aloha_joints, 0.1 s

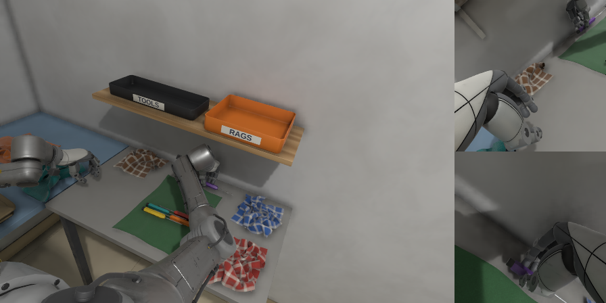R joints 52 11 -46 58 17 -63 50, 806 -45 32, 0 0 -100, 100 2 0, 12, tips 16 36 134, 24 63 135, 6 63 136, -12 61 131. L joints 8 56 -31 127 18 -59 48, 555 312 83, 17 -3 -99, -97 17 -17, 25, tips 15 -30 134, 25 -71 136, 6 -71 135, -12 -72 132. Torso joints 761. Base. Camera 62 -352 752, 78 25 -57, 38 -91 13
[0.133, 0.985, -0.550, 2.212, 0.307, -1.029, 0.834, 0.24, 0.015, -0.030, 0.134, 0.025, -0.071, 0.136, 0.006, -0.071, 0.135, -0.012, -0.072, 0.132, 0.916, 0.184, -0.797, 1.015, 0.300, -1.102, 0.867, 0.11, 0.016, 0.036, 0.134, 0.024, 0.063, 0.135, 0.006, 0.063, 0.136, -0.012, 0.061, 0.131, 0.761, 0.000, 0.000, 0.000]

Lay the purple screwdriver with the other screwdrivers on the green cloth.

[0.133, 0.985, -0.550, 2.212, 0.307, -1.030, 0.834, 0.24, 0.015, -0.029, 0.134, 0.025, -0.071, 0.136, 0.006, -0.071, 0.135, -0.012, -0.071, 0.132, 0.894, 0.196, -0.791, 1.104, 0.279, -1.162, 0.880, 0.00, 0.018, 0.057, 0.127, 0.023, 0.051, 0.131, 0.006, 0.057, 0.133, -0.012, 0.057, 0.130, 0.761, 0.000, 0.000, 0.000]
